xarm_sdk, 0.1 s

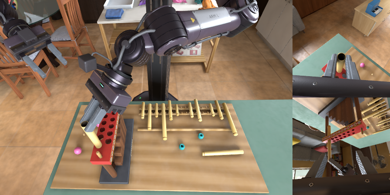R 583 -120 370, 20 74 -64, -97 26 0, 64. L 704 87 339, 66 -37 -65, -50 -87 -1, 18. Base. Camera 831 310 662, -59 -28 -76, -37 93 -5
right.set_servo_cartesian([582.7, -120.2, 369.6, -179.9, 50.1, -104.9])
right.set_gripper_position(493)
left.set_servo_cartesian([704.3, 87.3, 338.8, -179.4, -49.4, -30.2])
left.set_gripper_position(137)
base.move(0.0, 0.0, 0.0)

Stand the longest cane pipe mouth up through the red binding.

right.set_servo_cartesian([582.8, -120.5, 369.3, -179.9, 50.0, -104.9])
left.set_servo_cartesian([703.7, 86.8, 297.9, -179.3, -49.5, -30.2])
left.set_gripper_position(1)
base.move(-0.1, -0.1, 0.0)
